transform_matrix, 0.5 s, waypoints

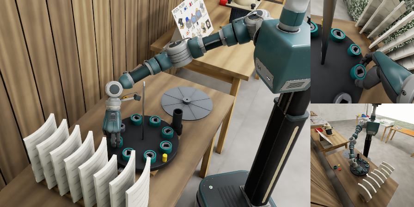R 660 -88 773, 1 -1 -100, 20 98 -1, 50, tips 15 13 124, 24 78 125, 6 78 125, -10 43 56, -22 42 51. Base. Camera 754 883 1801, -20 -74 -64, -97 22 4
matrix: -0.980 0.201 0.013 0.660 0.201 0.980 -0.009 -0.088 -0.015 -0.006 -1.000 0.773; gripper: 0.050; thumb: 0.015 0.013 0.124; index: 0.024 0.078 0.125; middle: 0.006 0.078 0.125; ring: -0.010 0.043 0.056; little: -0.022 0.042 0.051
base: 0.000 0.000 0.000

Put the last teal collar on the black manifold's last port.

matrix: -0.917 0.397 0.019 0.648 0.397 0.918 -0.003 -0.136 -0.019 0.005 -1.000 0.821; gripper: 0.071; thumb: 0.015 0.003 0.124; index: 0.024 0.090 0.125; middle: 0.006 0.090 0.125; ring: -0.010 0.038 0.062; little: -0.021 0.038 0.057
